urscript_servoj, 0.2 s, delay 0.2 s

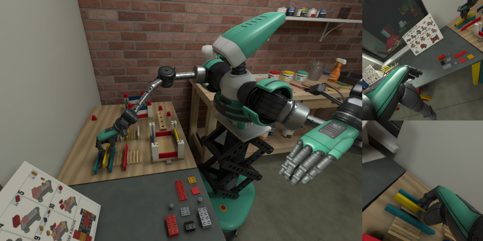R joints 104 11 -114 60 57 -53 80, 730 -56 823, 15 -3 -99, 97 -18 15, 3, tips 15 38 124, 24 56 125, 6 56 125, -10 40 60, -21 40 54. L joints 122 135 -64 128 107 -94 -3, 233 483 1068, 0 1 -100, -100 -1 0, 96, tips 15 12 123, 21 -106 124, 4 -106 125, -13 -107 122, -28 -104 102. Torso joints 185. Base. Camera 651 649 1385, -34 -78 -52, -92 38 3
servoj([1.8221, 0.1968, -1.9953, 1.0531, 0.9907, -0.9243, 1.4025]) # right
rq_move(247) # right
set_thumb([0.015, 0.038, 0.124]) # right
set_index([0.024, 0.056, 0.125]) # right
set_middle([0.006, 0.056, 0.125]) # right
set_ring([-0.010, 0.040, 0.060]) # right
set_little([-0.021, 0.040, 0.054]) # right
servoj([2.1280, 2.3513, -1.1175, 2.2346, 1.8697, -1.6363, -0.0606]) # left
rq_move(0) # left
set_thumb([0.015, 0.012, 0.123]) # left
set_index([0.021, -0.106, 0.124]) # left
set_middle([0.004, -0.106, 0.125]) # left
set_ring([-0.013, -0.107, 0.122]) # left
set_little([-0.028, -0.104, 0.102]) # left
set_torso([0.185])
set_base([0.000, 0.000, 0.0000])

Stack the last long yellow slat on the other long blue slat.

servoj([2.0350, 0.4154, -2.0012, 1.5942, 1.0110, -1.1370, 1.5783]) # right
rq_move(255) # right
set_thumb([0.017, 0.054, 0.118]) # right
set_index([0.022, 0.047, 0.122]) # right
set_middle([0.006, 0.049, 0.121]) # right
set_ring([-0.010, 0.041, 0.057]) # right
set_little([-0.021, 0.041, 0.052]) # right
servoj([2.1282, 2.3495, -1.1150, 2.2325, 1.8706, -1.6379, -0.0604]) # left
set_base([0.000, 0.000, -0.0001])
